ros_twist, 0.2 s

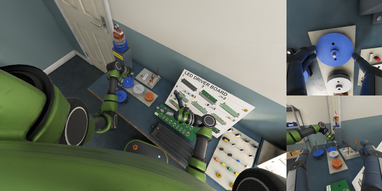R 418 -11 221, 53 85 0, 85 -53 0, 126, tips 0 -75 146, 12 74 147, -12 74 147. L 571 328 34, 0 0 -100, 85 -53 0, 92, tips 0 55 145, 12 -54 147, -12 -54 147. Camera 93 22 848, 43 15 -89, 33 -94 0

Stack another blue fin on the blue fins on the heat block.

right_twist: {linear: {x: 0.000, y: 0.000, z: 0.000}, angular: {x: 0.00, y: 0.00, z: 0.00}}
right_gripper: {position: 0.126}
right_thumb: {thumb_x: 0.000, thumb_y: 0.000, thumb_z: 0.000}
right_index: {index_x: 0.000, index_y: 0.000, index_z: 0.000}
right_middle: {middle_x: 0.000, middle_y: 0.000, middle_z: 0.000}
left_twist: {linear: {x: 0.000, y: 0.000, z: 0.000}, angular: {x: 0.00, y: 0.00, z: 0.00}}
left_gripper: {position: 0.091}
left_thumb: {thumb_x: 0.000, thumb_y: -0.008, thumb_z: 0.000}
left_index: {index_x: 0.000, index_y: 0.005, index_z: 0.000}
left_middle: {middle_x: 0.000, middle_y: 0.007, middle_z: 0.000}
